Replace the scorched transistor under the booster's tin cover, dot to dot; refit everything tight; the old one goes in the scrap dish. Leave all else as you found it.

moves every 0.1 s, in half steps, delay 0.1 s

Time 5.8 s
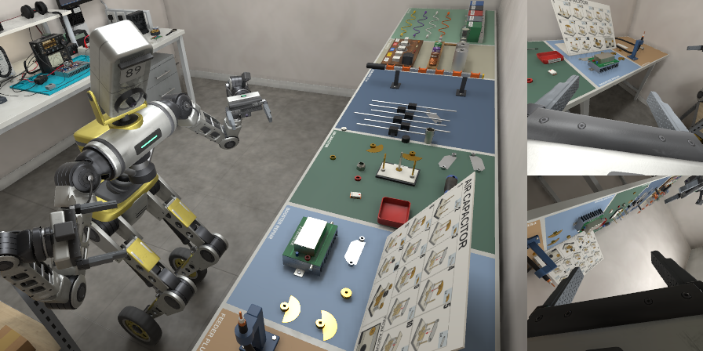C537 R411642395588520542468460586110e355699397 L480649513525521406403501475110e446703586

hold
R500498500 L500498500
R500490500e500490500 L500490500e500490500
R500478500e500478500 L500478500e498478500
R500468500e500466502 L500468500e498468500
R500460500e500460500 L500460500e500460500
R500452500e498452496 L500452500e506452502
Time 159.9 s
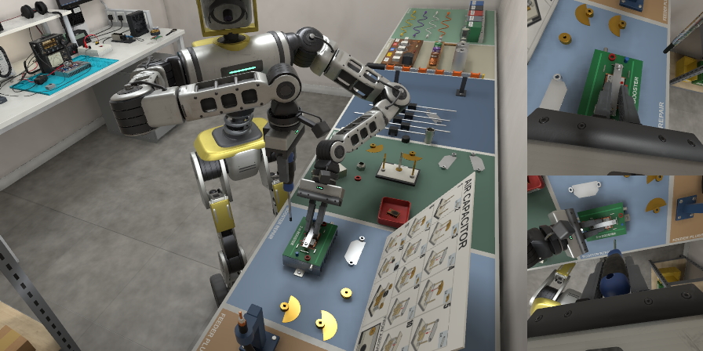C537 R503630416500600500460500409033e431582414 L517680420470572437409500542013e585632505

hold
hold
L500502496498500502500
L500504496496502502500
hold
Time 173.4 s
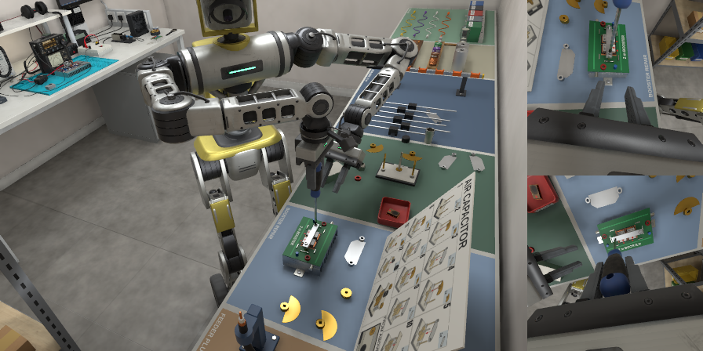C537 R520645428500600500455500410033e448590418 L531669450457571444420499561034e597609535

hold
hold
R500504500500550500500
R502504500500600500500
R502504500500618500500
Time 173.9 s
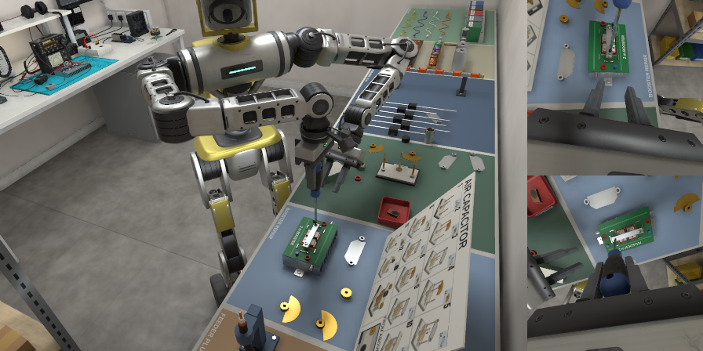C537 R520645428500600500438500421033e448590418 L531669450457571444420499561034e597609535

R502504500500620500500
R502504500500622500500
R502504500500622500500
R502504500500620500500
R502504498500620500500
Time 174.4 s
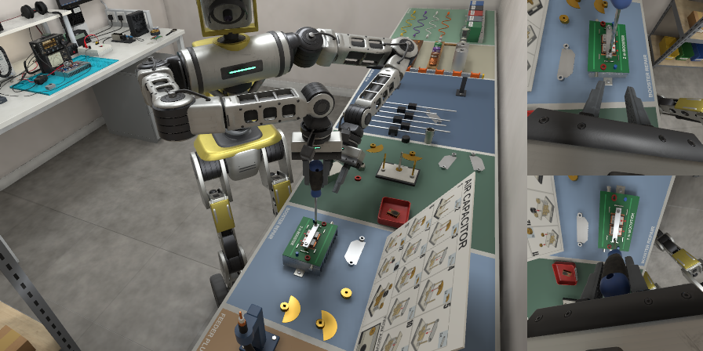C537 R521645428500600500405500532033e449589418 L531669450457571444420499561034e597609535

R502504498500620500500
R502504498500620500500
R502504498500622500500
R500504498500622500500e502486502
R500504498500620500500
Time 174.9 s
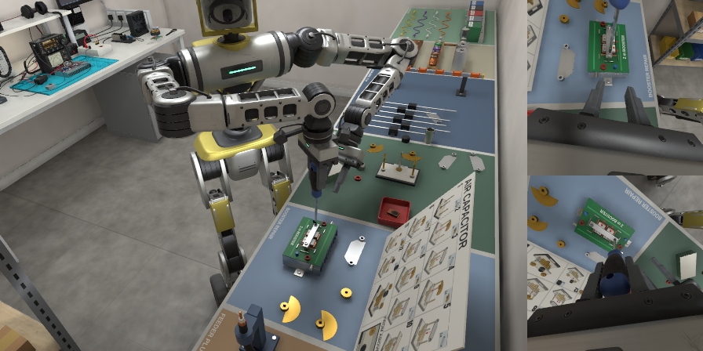C537 R521645428500600500476500597033e449588418 L531669450457571444420499561034e597609535

R500504498500620500500
R500504498500620500500
R498504498500620500500
R498504498500622500500
R498504498500622500500
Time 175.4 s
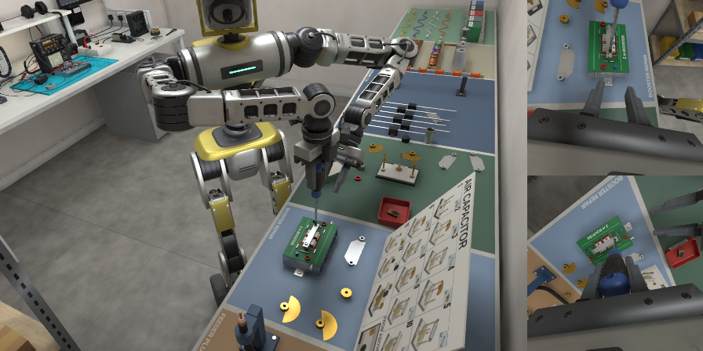C537 R521645427500600500584500555033e449584419 L531669450457571444420499561034e597609535

R498504498500620500500
R498504500500620500500
R498504500500620500500
R498502500500606500500
R500494500500526500500
